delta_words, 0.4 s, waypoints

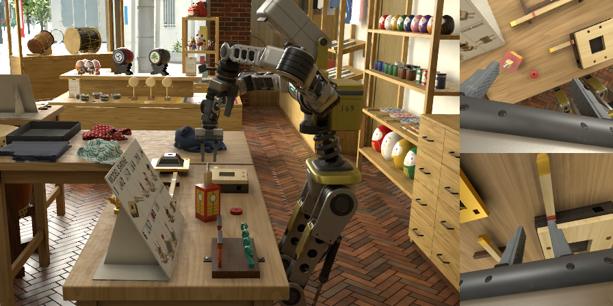R -74 560 2112, 0 98 -22, 100 1 1, 36. L -35 315 1740, -22 97 13, 54 1 84, 110. Base. Camera 640, 0 24 97, 100 -2 0

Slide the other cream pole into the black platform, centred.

R left 80 up 10 near 60 tipaway 8 ccw 1 open 6 L up 2 away 32 tipaway 1 cw 5 B501500500
